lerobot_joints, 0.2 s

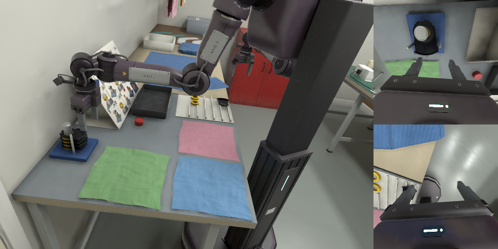R joints 14 -9 17 87 -57 -105 41, 494 -213 148, 0 0 -100, 0 -100 0, 110. L joints 4 13 67 82 18 -95 -30, 217 651 120, 0 1 -100, 82 -57 0, 68. Torso joints 900. Base. Camera -538 678 606, 73 -41 -55, -42 -90 12
{"right_j1.pos": 14.5, "right_j2.pos": -8.8, "right_j3.pos": 17.2, "right_j4.pos": 86.8, "right_j5.pos": -56.8, "right_j6.pos": -104.9, "right_j7.pos": 41.1, "right_grip.pos": 100, "left_j1.pos": 3.9, "left_j2.pos": 13.1, "left_j3.pos": 66.8, "left_j4.pos": 82.2, "left_j5.pos": 17.6, "left_j6.pos": -95.5, "left_j7.pos": -29.7, "left_grip.pos": 62, "t1.pos": 899.9, "forward.pos": 0.0, "left.pos": 0.0, "turn_left.pos": 0.0}

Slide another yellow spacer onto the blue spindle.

{"right_j1.pos": 14.5, "right_j2.pos": -8.8, "right_j3.pos": 17.0, "right_j4.pos": 86.7, "right_j5.pos": -56.7, "right_j6.pos": -104.9, "right_j7.pos": 41.2, "right_grip.pos": 100, "left_j1.pos": 1.8, "left_j2.pos": 6.0, "left_j3.pos": 62.9, "left_j4.pos": 88.6, "left_j5.pos": 15.6, "left_j6.pos": -94.6, "left_j7.pos": -31.7, "left_grip.pos": 62, "t1.pos": 899.9, "forward.pos": 0.0, "left.pos": -0.2, "turn_left.pos": 0.0}
